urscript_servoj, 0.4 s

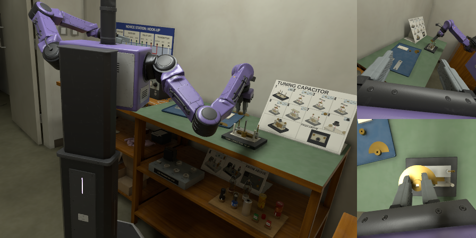R joints -49 38 -104 127 33 114 -34, 281 -583 149, 40 -13 -91, -33 -95 -1, 23. L joints 144 42 28 89 56 -82 102, 531 133 393, -3 -98 -19, -100 3 0, 94. Torso joints 756. Base. Camera -1029 -519 511, 93 17 -32, 21 -97 9
servoj([-0.8627, 0.6712, -1.8198, 2.2122, 0.5695, 1.9903, -0.5959]) # right
rq_move(194) # right
servoj([2.5145, 0.7404, 0.4970, 1.5546, 0.9717, -1.4371, 1.7834]) # left
rq_move(0) # left
set_torso([0.756])
set_base([0.000, 0.000, 0.0000])

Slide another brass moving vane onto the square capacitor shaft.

servoj([-0.8689, 0.6294, -1.8014, 2.1342, 0.5702, 1.9539, -0.6729]) # right
rq_move(255) # right
servoj([2.5146, 0.7402, 0.4972, 1.5535, 0.9720, -1.4379, 1.7845]) # left
set_base([0.000, 0.000, -0.0001])
